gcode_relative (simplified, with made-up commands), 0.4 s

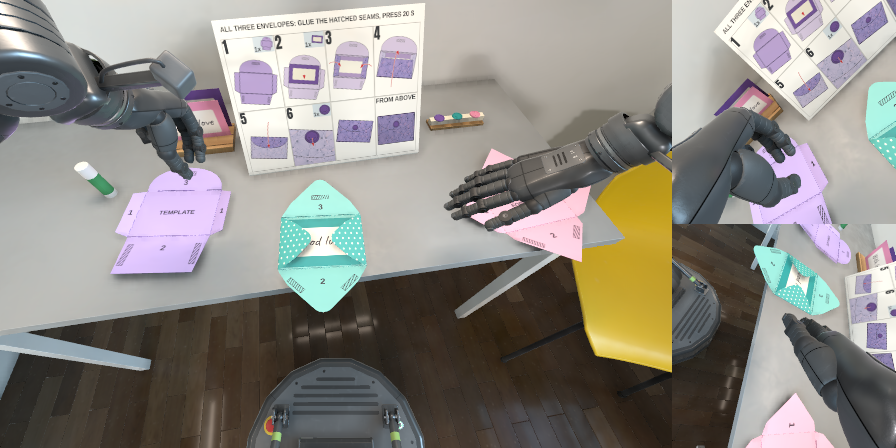R 384 -298 122, -3 -17 -98, 17 97 -17, 30, tips 56 103 75, 27 144 97, 4 153 102, -18 145 97, -40 123 85. L 442 216 196, -7 1 -100, -100 1 7, 20, tips 15 -29 125, 24 -64 126, 6 -64 125, -10 -41 66, -21 -39 60. Base. Head 0 49. Camera 140 -6 496, 54 0 -84, 0 -100 0

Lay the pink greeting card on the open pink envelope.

T1 G91 G1 X6.7 Y5.9 Z-0.6 A-0.4 B0.4 C0.0 S30.2
T2 G91 G1 X6.1 Y5.7 Z-4.7 A-0.5 B0.5 C0.0 S20.0
M100 (base) 30.1 22.9 2.5
